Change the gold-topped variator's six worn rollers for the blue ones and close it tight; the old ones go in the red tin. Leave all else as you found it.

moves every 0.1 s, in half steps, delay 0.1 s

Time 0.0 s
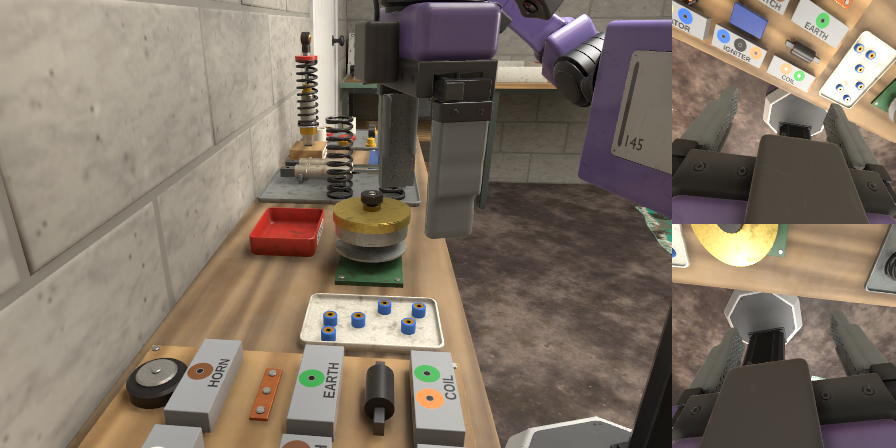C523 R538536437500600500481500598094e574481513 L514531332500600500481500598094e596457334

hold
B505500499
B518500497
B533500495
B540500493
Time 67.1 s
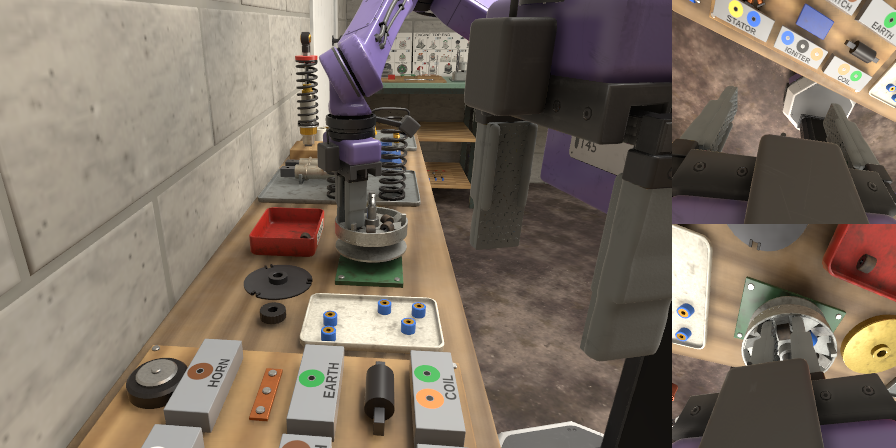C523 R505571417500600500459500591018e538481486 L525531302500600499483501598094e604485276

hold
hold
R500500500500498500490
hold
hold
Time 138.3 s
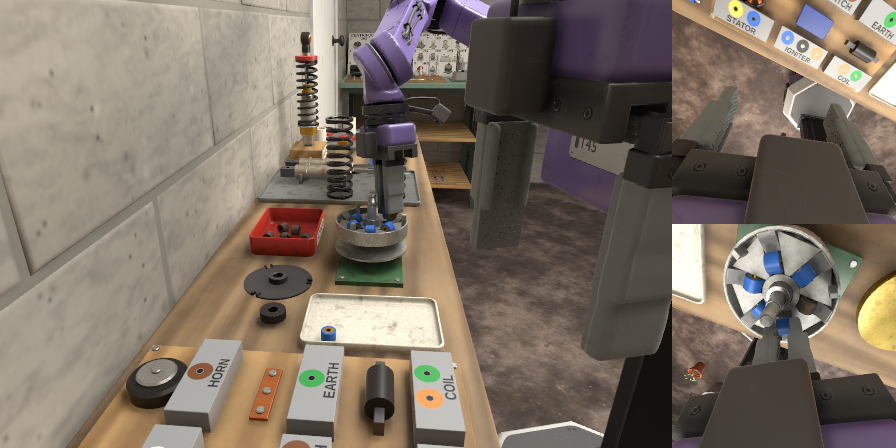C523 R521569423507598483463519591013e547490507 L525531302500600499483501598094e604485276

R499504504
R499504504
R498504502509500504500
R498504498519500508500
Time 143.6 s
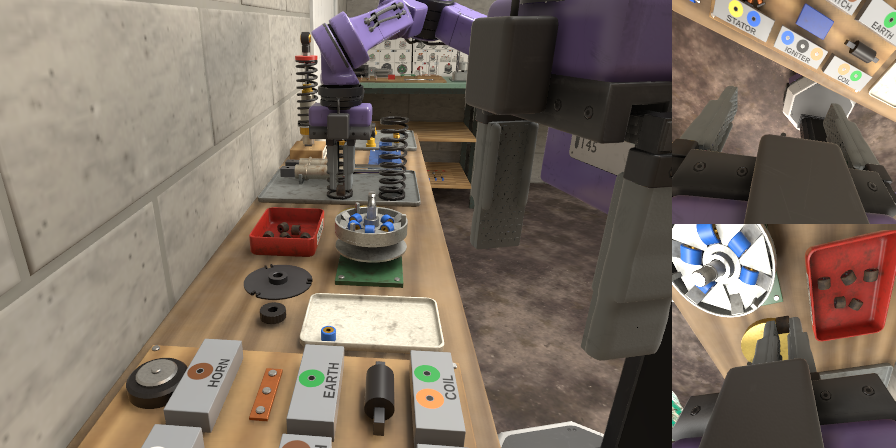C523 R496566444501600499401501512013e546498510 L525531302500600499483501598094e604485276

R410568576502498502500
R434574556e484538497
R460576535e485534495
R483562515e490528498
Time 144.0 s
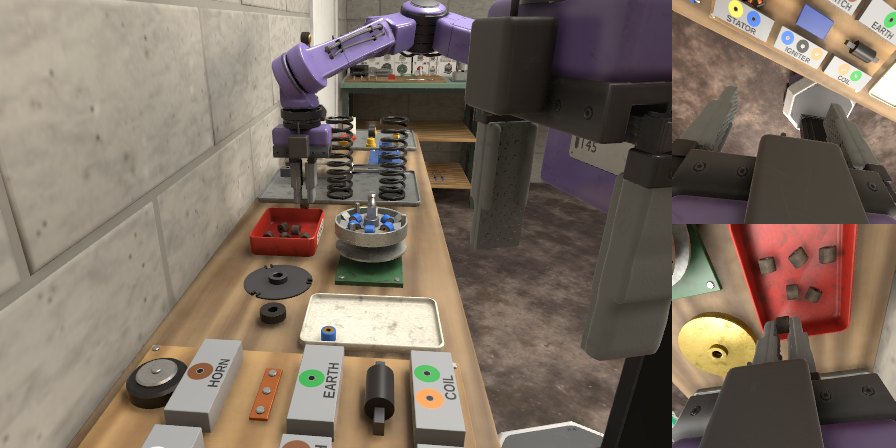C523 R483578454501600500401501511013e543504509 L525531302500600499483501598094e604485276

R493544505
hold
R500510500
hold
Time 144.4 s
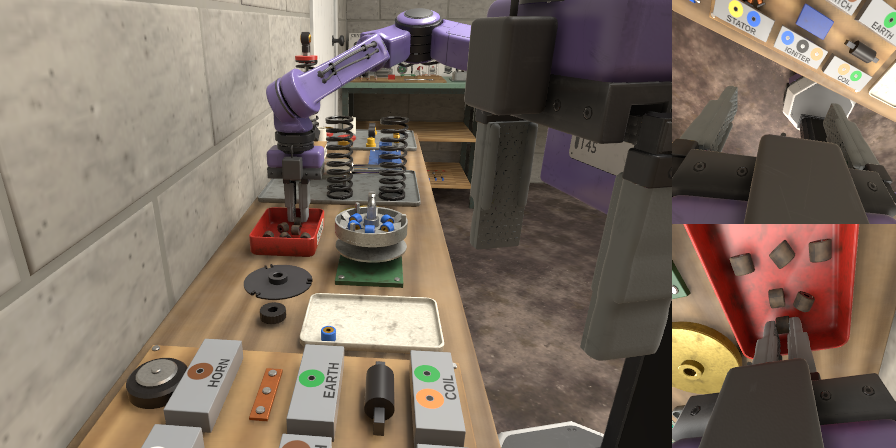C523 R482584455500600500401500511013e542506509 L525531302500600499483501598094e604485276

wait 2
R500500500500500500510
R500500500500500500509
hold
R500494500
R500470500
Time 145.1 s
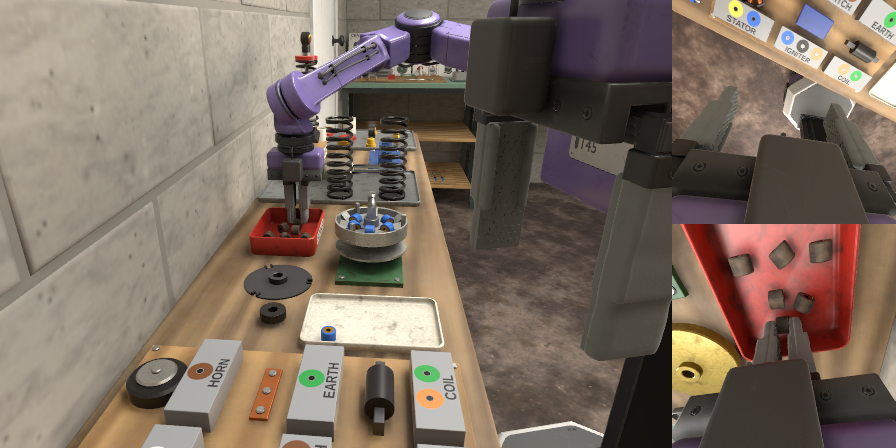C523 R482584455500600500401500511015e542506509 L525531302500600499483501598094e604485276

R501440496
R503406482498502500500
R508390459496504501500
R514418417489506502500e492466478
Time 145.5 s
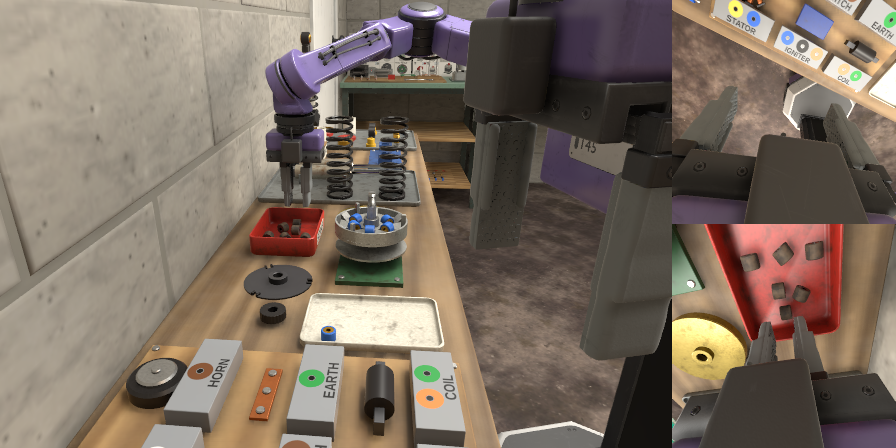C523 R483568451499600498401499513022e544500509 L525531302500600499483501598094e604485276

R522464378485510505505e475480462
R525506350483512505500e461492450
R527524340480514506500e455494438
R528528338478512506500e453496430
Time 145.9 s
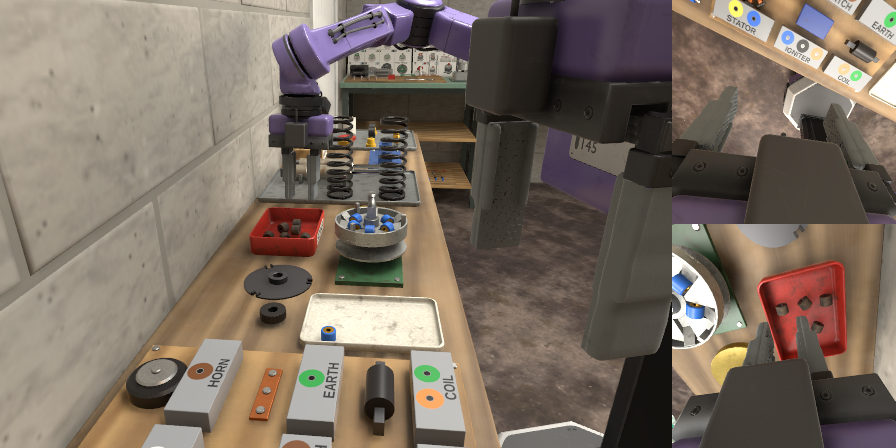C523 R487568429496599490402498519027e538497501 L525531302500600499483501598094e604485276

R530530337478512506500e454500424
R530530337479512504500e453504415
R528530336477514504500e457506410
R526528338477514504500e462508405
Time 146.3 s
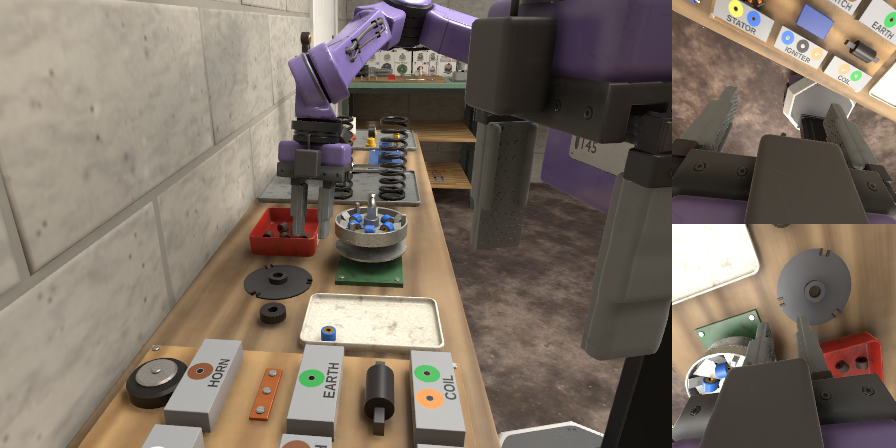C523 R492573398492597477404498527027e530497487 L525531302500600499483501598094e604485276

R527530340477512504500e466512402
R526526356479510504500e473514407
R522522376481510504500e481514419
R515516411
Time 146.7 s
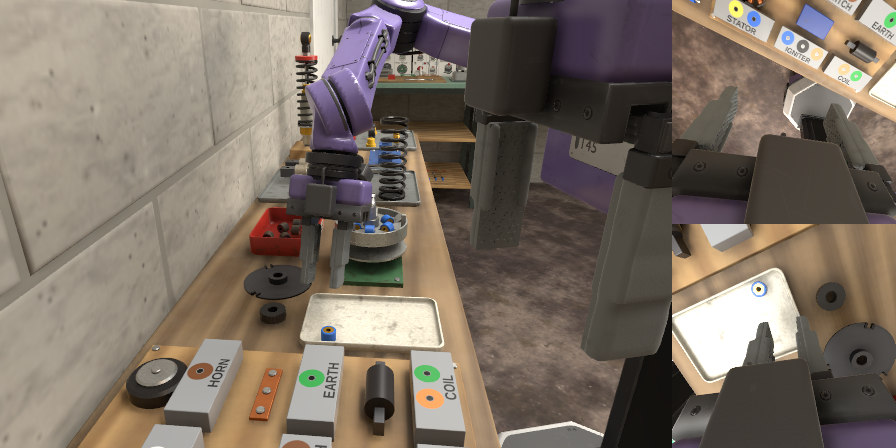C523 R496577374488594468406500534027e525499470 L525531302500600499483501598094e604485276

R510510441491504502500
R504506470494502501500
R502502488
hold
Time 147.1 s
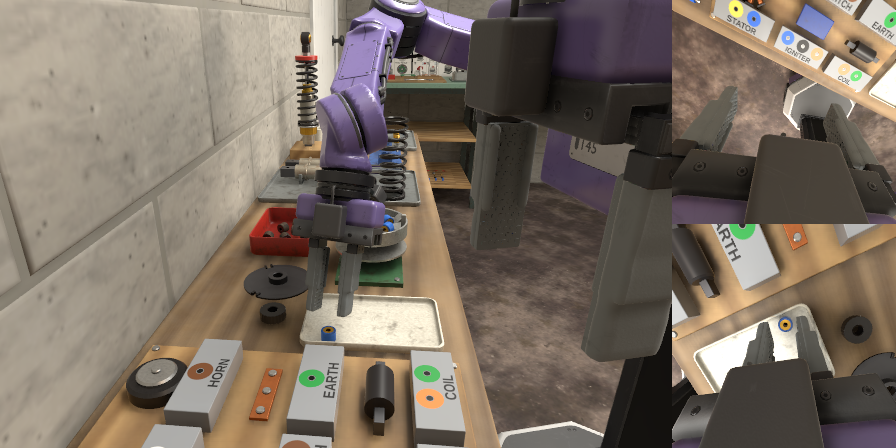C523 R497578369487593465406500535027e524500465 L525531302500600499483501598094e604485276

R500500500
hold
R500502500
R500514500
R500526500
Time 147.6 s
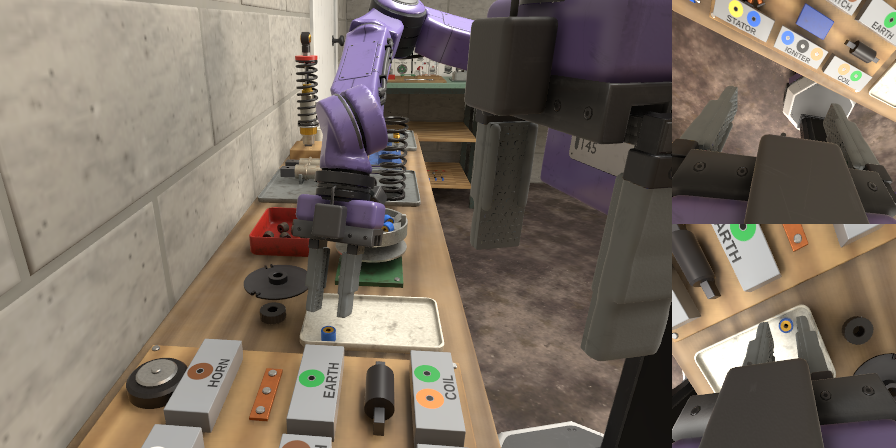C523 R497579369487593465406500535027e524500465 L525531302500600499483501598094e604485276

R500534500
R500532500
R500524500
R500516502
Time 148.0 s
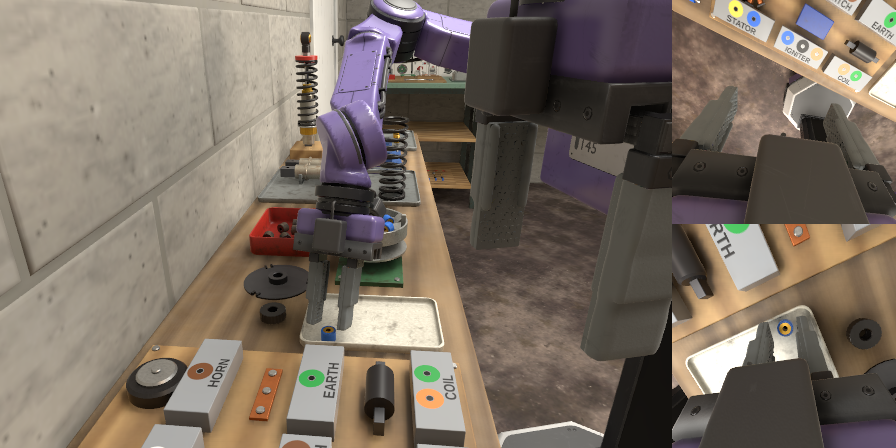C523 R497584369487593465406500535027e524502464 L525531302500600499483501598094e604485276

hold
hold
hold
R500500500500500500483
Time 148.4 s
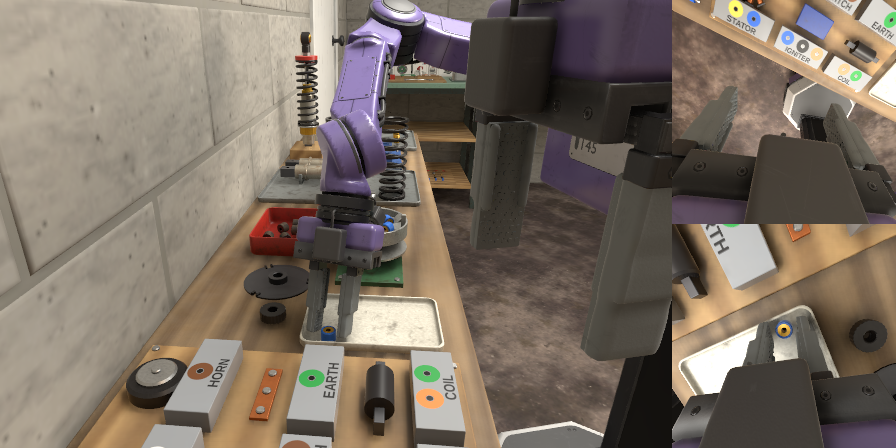C523 R497585369487593465406500535027e524503464 L525531302500600499483501598094e604485276

hold
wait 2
R500496500
R502478500501504496500e501498506
R504460503501512486500
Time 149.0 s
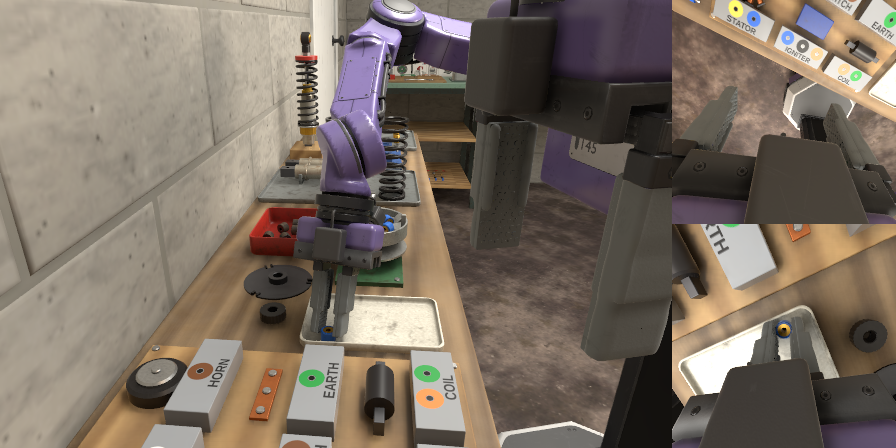C523 R497584369487593465406501535017e524503464 L525531302500600499483501598094e604485276

R509460508501534464500
R514472513501554441500
R517488516504568425500
R520494514510574420500e494520487
